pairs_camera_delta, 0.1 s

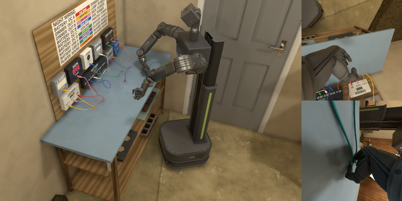R -59 -225 2398, -35 93 -5, 89 32 -32, 5, tips 15 26 90, 15 51 92, 6 37 58, -8 34 52, -17 33 47. L -122 -34 1804, -95 29 -10, -15 -73 -67, 12, tips 14 -22 91, 14 -57 91, 5 -36 62, -8 -34 56, -18 -33 50. Base. Camera 2120, 3 -77 -64

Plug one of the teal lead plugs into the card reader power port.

R: position x=+0 y=-4 z=-3 grip=-5 thumb thumb_x=+0 thumb_y=+10 thumb_z=-5 index index_x=+2 index_y=-10 index_z=-6 middle middle_x=+0 middle_y=+0 middle_z=-2 ring ring_x=+0 ring_y=+0 ring_z=-2 little little_x=+0 little_y=+0 little_z=-2 | L: position x=+0 y=+0 z=+0 rotation rx=+0.0 ry=-0.1 rz=+0.1 grip=-1 thumb thumb_x=+0 thumb_y=-1 thumb_z=+0 index index_x=+0 index_y=+0 index_z=+0 middle middle_x=+0 middle_y=+0 middle_z=+0 ring ring_x=+0 ring_y=+0 ring_z=+0 little little_x=+0 little_y=+0 little_z=+0 | base forward=+0 left=+0 turn_left=+0.0
